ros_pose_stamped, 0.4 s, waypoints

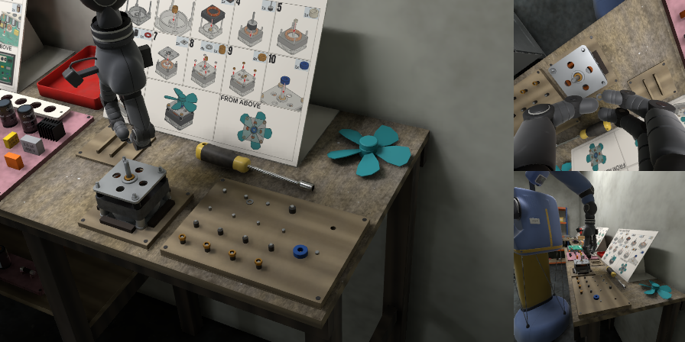R 624 59 97, 0 -1 -100, -38 92 0, 2, tips 0 -13 159, 15 13 161, -15 9 159. Camera 787 -917 766, 2 79 -62, 99 -9 -7
pose: {position: {x: 0.6243, y: 0.0592, z: 0.0971}, orientation: {x: 0.194, y: -0.981, z: 0.003, w: 0.003}}
gripper: {position: 0.0016}
thumb: {thumb_x: 0.0000, thumb_y: -0.0133, thumb_z: 0.1586}
index: {index_x: 0.0152, index_y: 0.0128, index_z: 0.1605}
middle: {middle_x: -0.0152, middle_y: 0.0088, middle_z: 0.1591}

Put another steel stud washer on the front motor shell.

pose: {position: {x: 0.6123, y: 0.0649, z: 0.0828}, orientation: {x: 0.236, y: -0.972, z: 0.002, w: 0.004}}
gripper: {position: 0.0002}
thumb: {thumb_x: 0.0000, thumb_y: -0.0118, thumb_z: 0.1570}
index: {index_x: 0.0152, index_y: 0.0087, index_z: 0.1585}
middle: {middle_x: -0.0152, middle_y: 0.0085, middle_z: 0.1589}
